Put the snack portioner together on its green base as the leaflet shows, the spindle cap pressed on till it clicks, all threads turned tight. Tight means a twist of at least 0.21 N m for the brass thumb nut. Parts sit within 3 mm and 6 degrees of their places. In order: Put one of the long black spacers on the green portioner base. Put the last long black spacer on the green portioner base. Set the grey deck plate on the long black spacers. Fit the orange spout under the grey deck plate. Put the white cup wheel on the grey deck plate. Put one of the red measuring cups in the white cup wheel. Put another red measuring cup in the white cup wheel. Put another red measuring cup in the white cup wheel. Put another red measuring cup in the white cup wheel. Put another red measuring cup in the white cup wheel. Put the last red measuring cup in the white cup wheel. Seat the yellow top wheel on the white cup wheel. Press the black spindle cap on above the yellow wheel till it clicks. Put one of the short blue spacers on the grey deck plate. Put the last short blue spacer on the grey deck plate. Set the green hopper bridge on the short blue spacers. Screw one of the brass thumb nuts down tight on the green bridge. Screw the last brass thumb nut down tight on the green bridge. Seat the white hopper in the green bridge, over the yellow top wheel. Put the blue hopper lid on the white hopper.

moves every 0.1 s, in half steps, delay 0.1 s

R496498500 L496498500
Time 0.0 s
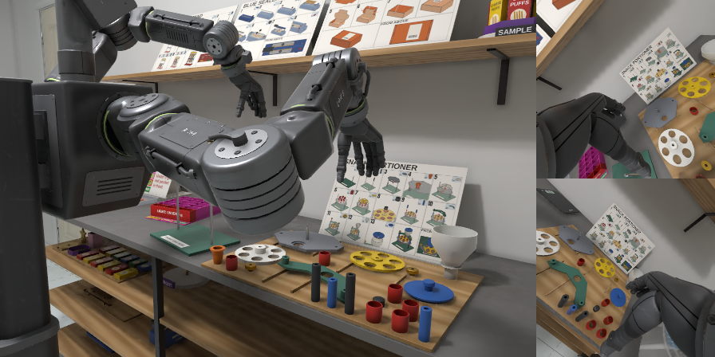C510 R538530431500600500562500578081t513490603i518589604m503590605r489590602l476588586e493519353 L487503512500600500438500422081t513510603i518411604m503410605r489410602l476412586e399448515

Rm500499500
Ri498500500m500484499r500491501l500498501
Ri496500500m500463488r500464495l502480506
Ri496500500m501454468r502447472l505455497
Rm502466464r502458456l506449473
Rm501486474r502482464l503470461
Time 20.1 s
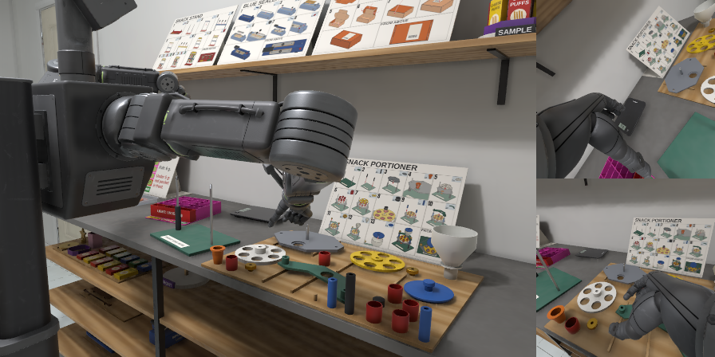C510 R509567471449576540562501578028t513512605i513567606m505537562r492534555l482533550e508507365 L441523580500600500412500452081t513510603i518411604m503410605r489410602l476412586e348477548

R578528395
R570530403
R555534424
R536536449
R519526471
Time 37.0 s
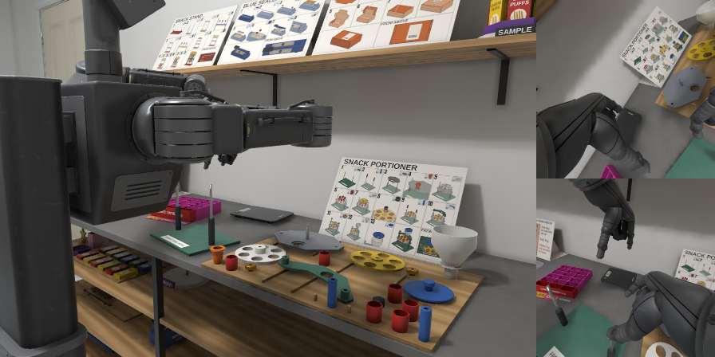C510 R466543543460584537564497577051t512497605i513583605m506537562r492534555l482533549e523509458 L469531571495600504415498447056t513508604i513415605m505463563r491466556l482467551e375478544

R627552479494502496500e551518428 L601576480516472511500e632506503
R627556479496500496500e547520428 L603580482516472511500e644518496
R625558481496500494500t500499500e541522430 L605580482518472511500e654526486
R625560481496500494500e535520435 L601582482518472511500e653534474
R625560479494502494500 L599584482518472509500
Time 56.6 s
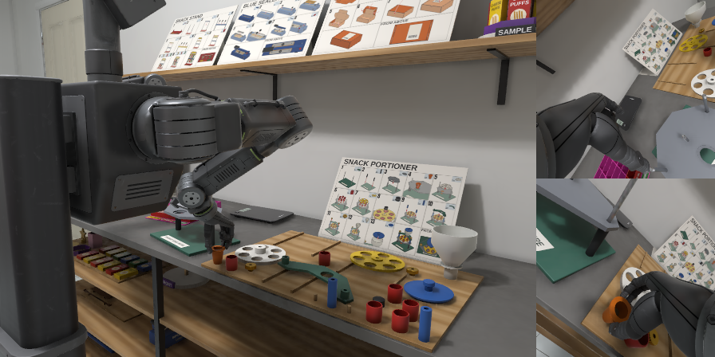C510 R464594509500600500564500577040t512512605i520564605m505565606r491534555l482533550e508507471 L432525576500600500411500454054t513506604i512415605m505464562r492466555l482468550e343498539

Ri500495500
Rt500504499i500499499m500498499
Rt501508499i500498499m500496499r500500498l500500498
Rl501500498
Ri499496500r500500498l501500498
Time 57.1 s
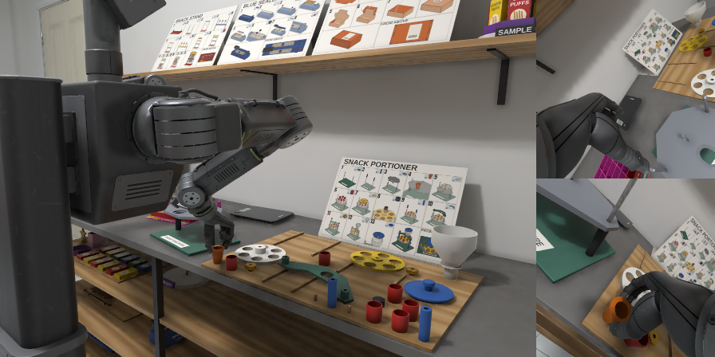C510 R464594509500600500564500577037t513513604i520563605m505563605r491534554l482533549e508507471 L432525576500600500411500454054t513506604i512415605m505464562r492466555l482468550e343498539

Rr500500498l501500498
Rr500500498l500500498
R500496498r500500498
R500476498e498472500
R502452498500498500500r500501498l500501499e494450498
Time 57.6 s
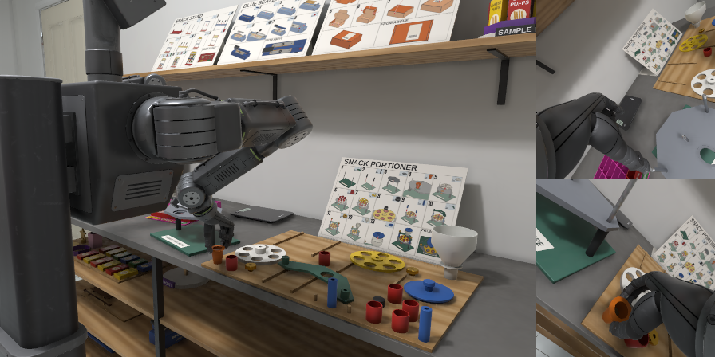C510 R464593509500600500564500577037t513513604i520563605m505563605r492534551l482533546e508506471 L432525576500600500411500454054t513506604i512415605m505464562r492466555l482468550e343498539

R500420498500494500500e492412492
R500396498500490500500e487380482
R502376500500484500500e493372466
R504366502500478500500t500508499i500495499m500497499r500501499l500501499e506378448
R504360508500474500500t500509499r500501498e519394433
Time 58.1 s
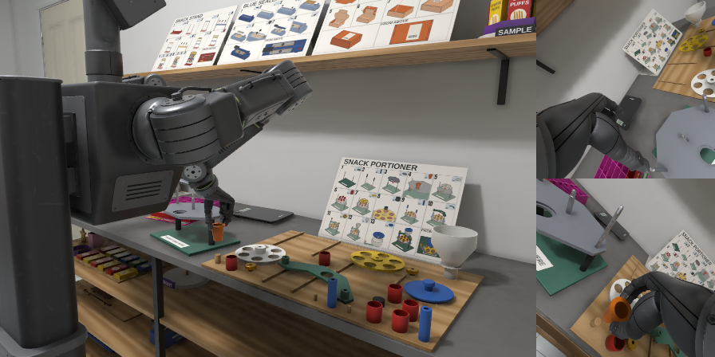C510 R465568509500600500556500583037t513513604i520562605m505563605r492535549l482534545e508483466 L432525576500600500411500454054t513506604i512415605m505464562r492466555l482468550e343498539

R509360514500470500500m500496499l500501498e527414425
R515364527500470500500e533438427
R522370543500470500500r500501499
R531386563500472500500
R537406575500474500500
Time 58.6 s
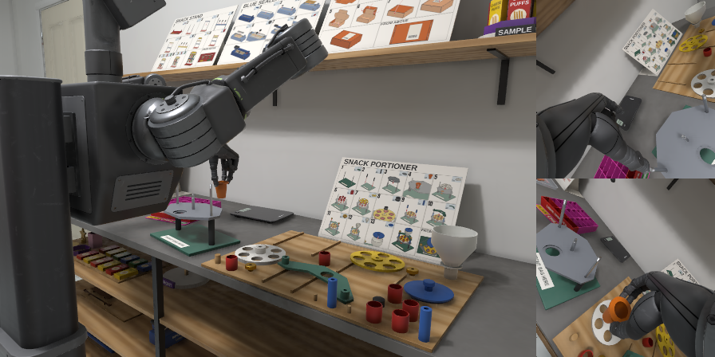C510 R468543516501600500539500592036t512513604i520562605m505562605r492536547l482535543e514469451 L432525576500600500411500454054t513506604i512415605m505464562r492466555l482468550e343498539

R535440571500482500500t501508499m500498500
R528468555t501507499r500499500
R517488531t501508499
Rt501509499m500496499
Rt501506499i499496499m500498499
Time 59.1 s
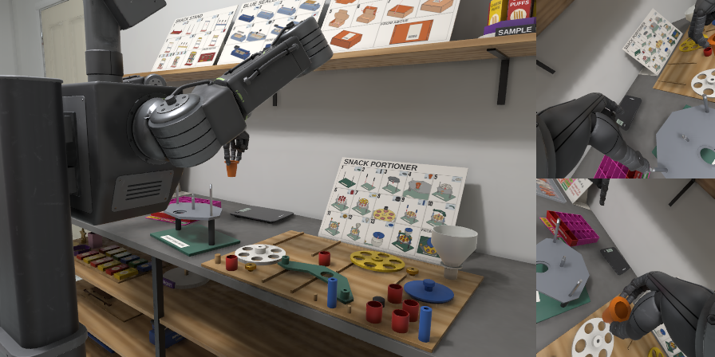C510 R473536528501600500531500595036t512514604i520562605m505563605r492536548l482535543e515470451 L432525576500600500411500454054t513506604i512415605m505464562r492466555l482468550e343498539

R500500496r500500501l500500501
hold
Rm500498500
hold
B500501501
B500507505
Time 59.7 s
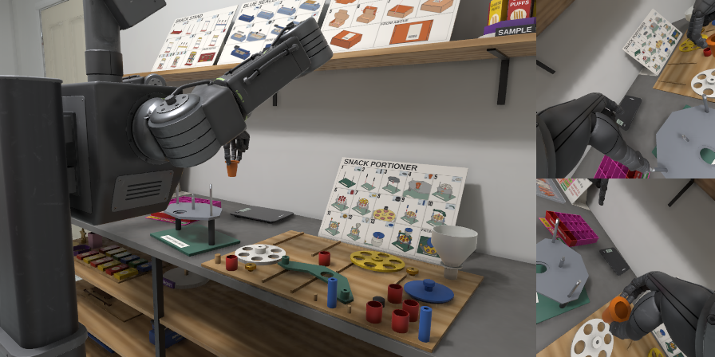C510 R473536528501600500531500595037t513513604i520562605m505563605r492536549l481535544e515470451 L432525576500600500411500454054t513506604i512415605m505464562r492466555l482468550e343498539

B499520512
B499533520
B498544527
B498550531
B498552532
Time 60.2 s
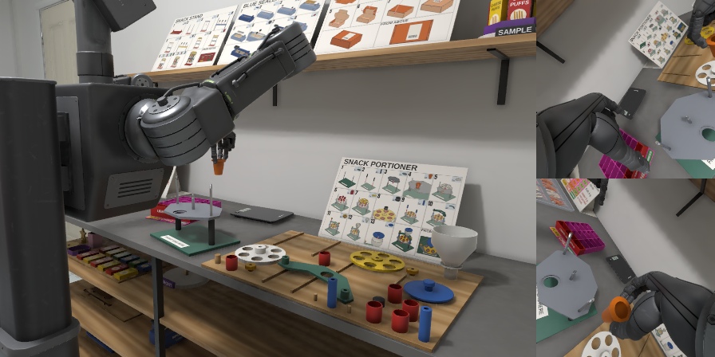C510 R455536540500600500525500597037t513513604i520562605m505563605r492536549l481535544e499470469 L411525585500600500414500449054t513506604i512415605m505464562r492466555l482468550e321498543

B498547530
B498539524
B499527517
B499513508
hold
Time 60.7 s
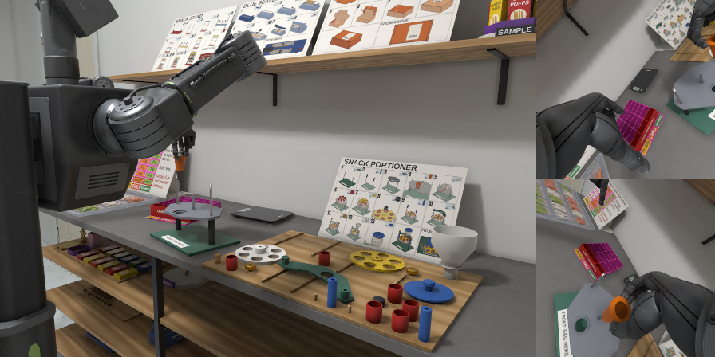C510 R428536555501600500517500599037t513513604i520562605m505563605r492536549l481535544e482470485 L380525597500600500419500441054t513506604i512415605m505464562r492466555l482468550e299498547

hold
Rt499506500l501499501
hold
hold
hold
